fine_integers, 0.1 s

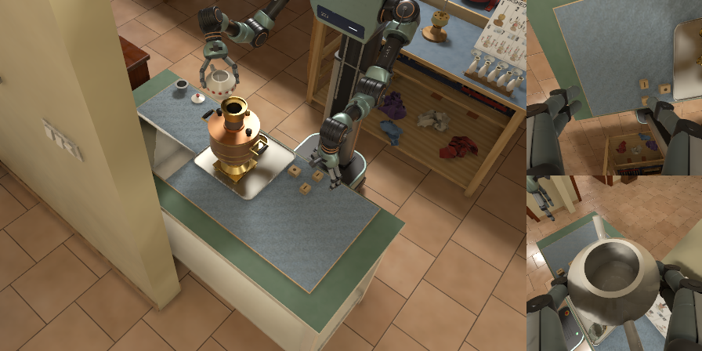R 663 -162 457, 43 58 -69, 79 -61 -1, 104, tips 0 -62 146, 12 59 147, -12 59 147. L 660 332 312, 1 1 -100, -27 -96 -1, 92, tips 0 55 145, 12 -55 146, -12 -54 147. Base. Camera 1623 794 1664, -48 -37 -80, -64 77 4
66274,-16209,45744,-23307,-11446,-9926,10401,0,-6221,14599,1152,5876,14681,-1151,5905,14667,66047,33207,31218,-31049,4261,-105,9245,0,5510,14528,1151,-5467,14606,-1152,-5423,14656,0,0,0

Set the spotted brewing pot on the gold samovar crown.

67099,-12573,45620,-21472,-13630,-9151,8928,0,-3526,14720,1152,3769,14743,-1151,3752,14723,66033,33228,31231,-31066,4264,-118,9206,0,5558,14530,1152,-5491,14631,-1151,-5475,14659,-5,4,3
